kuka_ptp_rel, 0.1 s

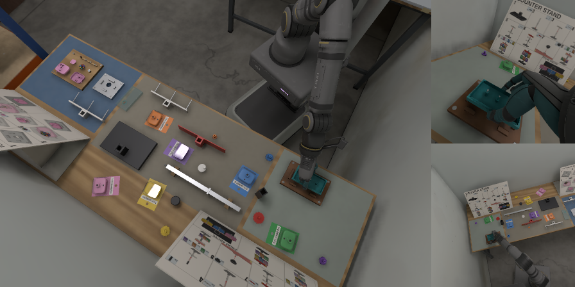R joints -53 27 -5 107 -8 4 48, 394 413 853, -12 37 -92, 95 31 0, 34, tips 13 6 104, 13 67 105, 6 38 53. Torso joints 471. Base. Camera 704 330 1640, -19 -26 -95, -76 65 -2

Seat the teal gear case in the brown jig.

PTP_REL {A1 -0.06, A2 0.69, A3 -0.07, A4 0.04, A5 -0.06, A6 -0.98, A7 -0.09}
GRIP(18.6)
